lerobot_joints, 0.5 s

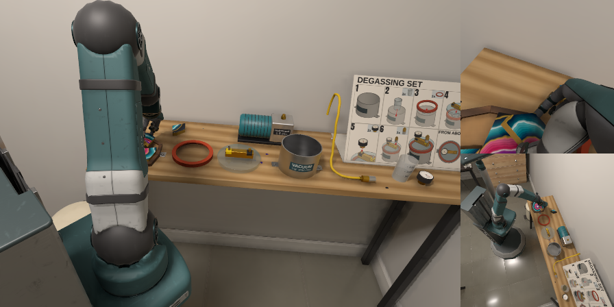R joints -50 17 119 14 34, 365 412 43, -27 20 -94, 90 39 -18, 28, tips 15 17 124, 16 76 125, 6 45 63. Torso joints 482. Camera -74 -358 610, 61 53 -59, 69 -73 6
{"j1.pos": -50.0, "j2.pos": 16.5, "j3.pos": 118.5, "j4.pos": 14.3, "j5.pos": 33.7, "grip.pos": 29, "thumb_x.pos": 14.9, "thumb_y.pos": 17.2, "thumb_z.pos": 124.4, "index_x.pos": 15.5, "index_y.pos": 76.2, "index_z.pos": 125.3, "middle_x.pos": 6.2, "middle_y.pos": 44.8, "middle_z.pos": 63.4, "t1.pos": 481.9}

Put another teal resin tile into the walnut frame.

{"j1.pos": -49.9, "j2.pos": 24.6, "j3.pos": 109.9, "j4.pos": 5.8, "j5.pos": 34.6, "grip.pos": 14, "thumb_x.pos": 15.9, "thumb_y.pos": 26.7, "thumb_z.pos": 123.3, "index_x.pos": 16.1, "index_y.pos": 67.3, "index_z.pos": 124.3, "middle_x.pos": 6.2, "middle_y.pos": 44.8, "middle_z.pos": 63.3, "t1.pos": 481.9}
